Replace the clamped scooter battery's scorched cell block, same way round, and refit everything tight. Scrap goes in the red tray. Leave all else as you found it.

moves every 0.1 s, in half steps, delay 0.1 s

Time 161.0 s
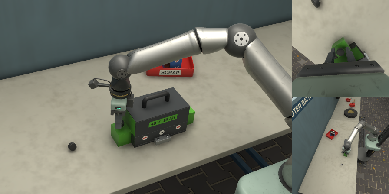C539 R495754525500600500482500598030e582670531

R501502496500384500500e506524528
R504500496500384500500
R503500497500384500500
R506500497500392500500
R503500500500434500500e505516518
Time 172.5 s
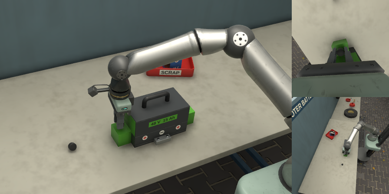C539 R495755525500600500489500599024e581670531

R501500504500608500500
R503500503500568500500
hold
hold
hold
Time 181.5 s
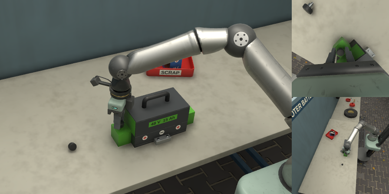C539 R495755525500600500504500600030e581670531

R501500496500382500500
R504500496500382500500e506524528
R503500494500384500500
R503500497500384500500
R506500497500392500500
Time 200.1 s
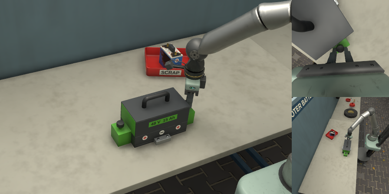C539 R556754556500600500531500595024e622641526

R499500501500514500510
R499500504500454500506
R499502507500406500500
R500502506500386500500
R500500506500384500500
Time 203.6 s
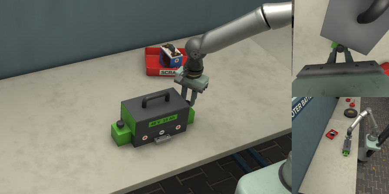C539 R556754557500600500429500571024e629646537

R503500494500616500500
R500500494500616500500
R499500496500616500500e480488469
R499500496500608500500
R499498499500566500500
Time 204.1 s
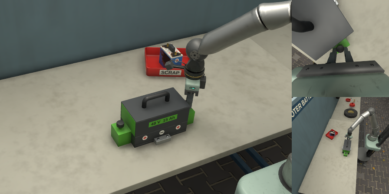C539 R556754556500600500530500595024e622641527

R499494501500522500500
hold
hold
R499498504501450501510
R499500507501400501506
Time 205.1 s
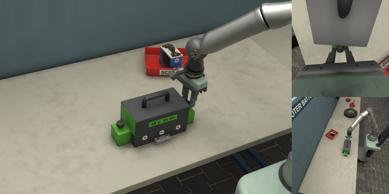C539 R556754557500600500424500566030e629646537

R494500503500392500500
R497500503500434500500
R500500500500486500491e504508510
R503500497500546500500
R506502497500594500500
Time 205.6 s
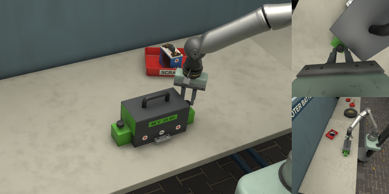C539 R555754558500600500406500535025e631649541

R504502496500614500494
R503502494500616500500
R503502494500616500500
R500502494500616500500
R499502496500616500500e478486471
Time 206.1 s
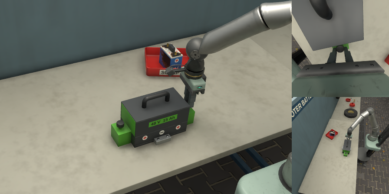C539 R556754556500600500488500599024e624642530

R499502496500608500500
R497502497500568500500
R499502501500516500510
R499502504500454500506
R499500507500406500500
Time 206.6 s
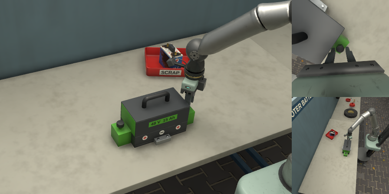C539 R556754556500600500525500597034e622641527

R500500506500386500500
R500500506500384500500e526520539
R497500506500384500500
R497500506500384500500
R494500503500382500500
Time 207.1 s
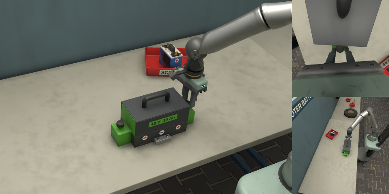C539 R556754557500600500425500566030e629646537

R494500503500392500500
R497500503500434500500
R500500500500486500490
R501500499500548500500e493490487
R503502497500594500500
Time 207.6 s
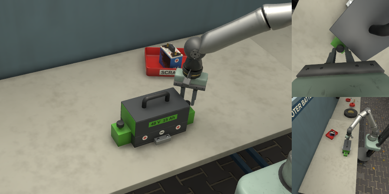C539 R555754558500600500406500535024e631649541

R504502496500612500500
R504502496500616500500
R503502494500618500495
R500502494500618500500
R499502496501616499500e480486469
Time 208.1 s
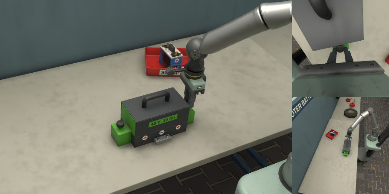C539 R556754556500600500489500599024e624642530

R499500496500608500500
R499500499500566500500
R499500501500514500510
R499500504500454500506
R499502507500406500500
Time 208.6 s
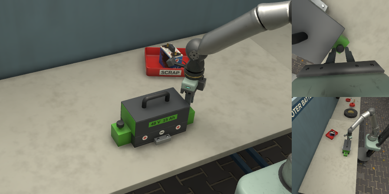C539 R556754556500600500525500597030e623641527

R500502506500386500500
R500500506500384500500
R499500504500384500500e526522539
R496500504500384500500
R496500504500384500500
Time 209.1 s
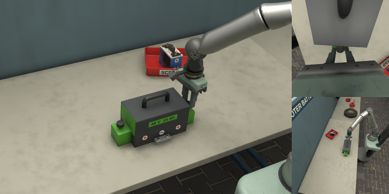C539 R556754557500600500424500565030e629647537

R494500503500392500500
R497500503500434500500
R499500501499486501490
R501500499500546500500
R506500497500594500500e484478471
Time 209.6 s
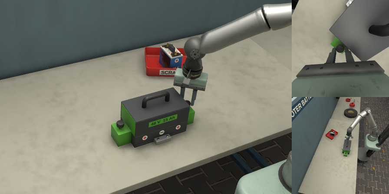C539 R555754558500600500406500534024e631649541

R504500496500614500500
R504500496500616500500
R503500494501616499494
R500500494500618500500
R499500496500616500500
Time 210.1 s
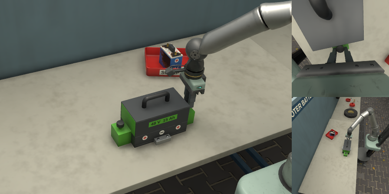C539 R556754556500600500489500599024e624642530

R499500496500608500500
R499500499500568500500
hold
hold
hold
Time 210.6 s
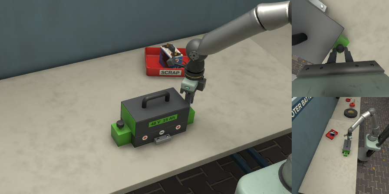C539 R556754555500600500540500592024e621641525

R499500504500450500510e513508521
R499500507500400500506
R499500507500384500500
R500502506500382500500
R497502506500382500500
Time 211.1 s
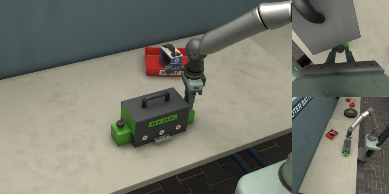C539 R556754557500600500460500592030e626644533

R496500504500384500500e526526542
R494500503500384500500
R496500504500392500500
R497500503500434500500
R500500500500486500490
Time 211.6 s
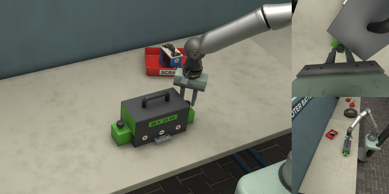C539 R555754558500600500402500521030e632650542

R503500497500546500500
R504500496500594500500
R504500496500614500500
R504500496500616500500
R503500494500616500495e480480466
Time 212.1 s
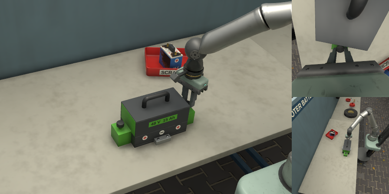C539 R556755557500600500447500585024e627645534

R500500494500616500500
R499500496500616500500
R499500496501608501500
R497500497501568501500
R499500501500516500510
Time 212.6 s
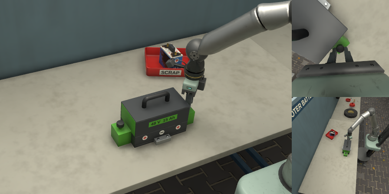C539 R556755555500600500539500592024e622641526

R499500504500454500506
R500500506500404500500e519512529
R502500507501386501500
R499500507501384501500
R497500503501384499500e523522539
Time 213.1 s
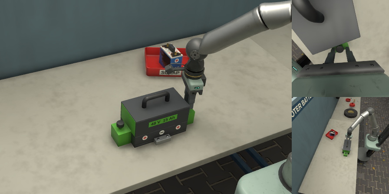C539 R556754557500600500460500592034e626644533

R496500504501384499500
R496500504500384500500
R494500503500392500500
R497500503500434500500
R500500500500486500490
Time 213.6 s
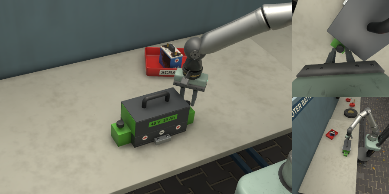C539 R555754558500600500402500520030e631650542

R503500497500546500500
R504502496500594500500
R504502496500614500500e481476465
R503502494500618500494
R503502494500618500500
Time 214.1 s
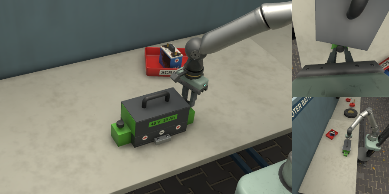C539 R556754557500600500447500585024e627645535

R500502494500616500500
R499502496500616500500
R499500496500608500500
R496500499500566500500
R499500501500514500510
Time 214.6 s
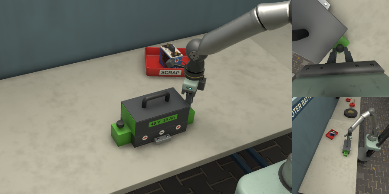C539 R556754555500600500538500592024e621641526

R499500504501454501506
R499502507500406500500e522514532
R500502506500386500500
R499500507500384500500
R499498504500384500500
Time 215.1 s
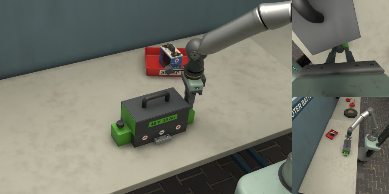C539 R556755557500600500460500592030e626644533

R497500506500384500500
R496500504500384500500e523528545
R494500503500392500500
R496502501500434500500
R499500499500486500490
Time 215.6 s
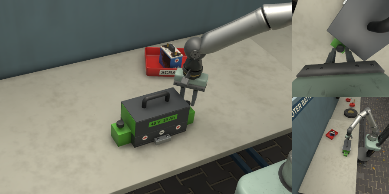C539 R555755558500600500402500521030e632650543

R501500499500546500500
R504500499500594500500
R506500497500614500500
R504500496500616500494
R501500496500616500500
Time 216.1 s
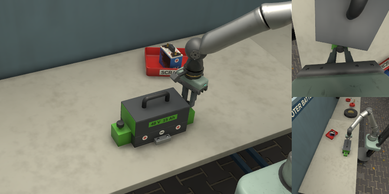C539 R556755557500600500447500585024e627644534

R501500496500616500500e480484466
R500500494500616500500
R499500496500608500500
R499500499500568500500
hold
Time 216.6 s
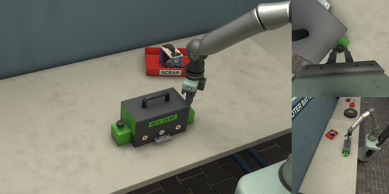C539 R556755556500600500539500592024e622641526

hold
R499500501500500500500
hold
hold
R500500506500448500510
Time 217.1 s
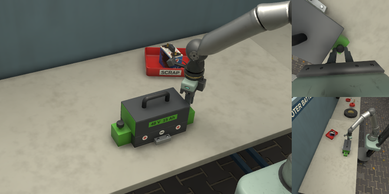C539 R556755555500600500540500591024e621641526

R500500508500400500506
R499500507500384500500e526518539
R499500504500382500500
R499502504500382500500
R496502504500384500500
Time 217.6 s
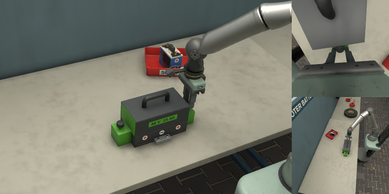C539 R556755557500600500441500580030e628645535

R496500504500384500500
R496500504500392500500e523528539
R496500501501434501500
R500500500500486500490
R503500497500546500500
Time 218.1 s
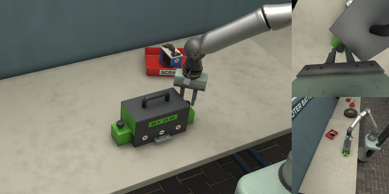C539 R555755558500600500402500521025e632650542

R504500499500594500500
R504500496500614500500
R504500496500616500494
R503500494500616500500e478480465
R501500496500616500500
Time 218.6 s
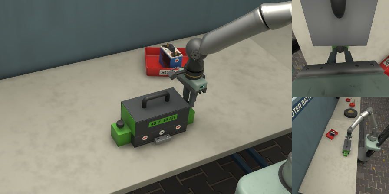C539 R556755557500600500467500594024e626644532

R500500494500616500500
R499500496500608500500
R499500499500566500500
R499500501500514500510
R499500504500454500506
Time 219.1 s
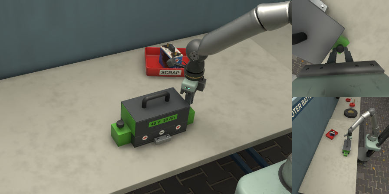C539 R556755556500600500538500593026e622641526

R500500506500406500500e519512532
R502500507500386500500
R499500507500384500500
R496500504500384500500
R496500504500384500500e525526541
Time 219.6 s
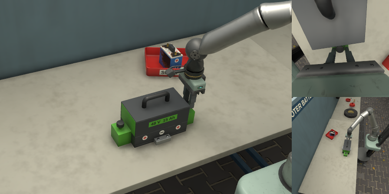C539 R556755557500600500441500581030e627645535

R497500503500384500500
R496500504500392500500
R497500503500434500500
R500502500500486500490
R503500497500546500500
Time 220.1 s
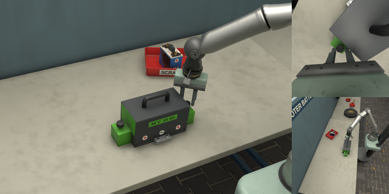C539 R555755558500600500402500521025e631650542

R503500497500594500500
R504500496500614500500e480474464
R503500494500616500495
R503500494500616500500
R500500494501616499500
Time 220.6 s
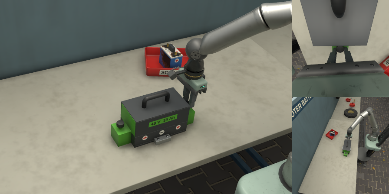C539 R556755557500600500467500594024e626643533

R499500496501616499500
R499500496500608500500
R497500497501568501500
R499500501501516501510
R499500504500454500506e513508518
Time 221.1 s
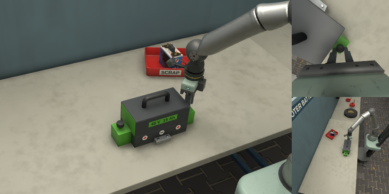C539 R556755556500600500538500592034e621641526

R500500506500406500500
R500500508500386500500
R499500504500384500500
R497502506500384500500
R497500506500384500500e526526542
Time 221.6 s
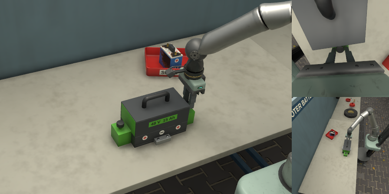C539 R556755557500600500441500581030e627645535

R496500504500384500500
R494500503500392500500
R496500501500434500500
R500500500500486500490
R504500499500546500500
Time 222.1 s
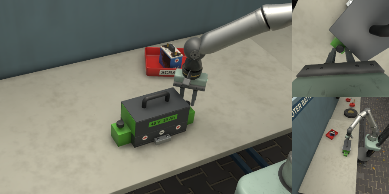C539 R555755558500600500402500521025e631650542

R504500496500594500500
R504500496500614500500
R503500494500616500494e480476464
R503500494500616500500
R500500494500616500500
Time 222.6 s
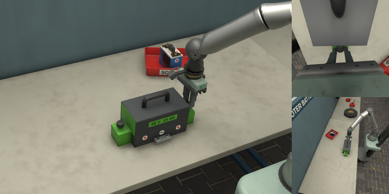C539 R556755557500600500467500594024e626644532

R499500496500616500500
R496500496500608500500
R496500499500568500500
hold
hold
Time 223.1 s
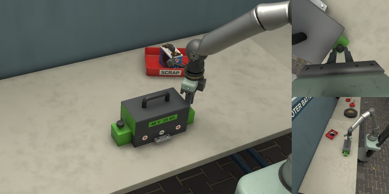C539 R556755555500600499540500592024e621641526

hold
R499500504501450501510
R499500507501400501506e523514534
R499502507500384500500
R499500507500384500500
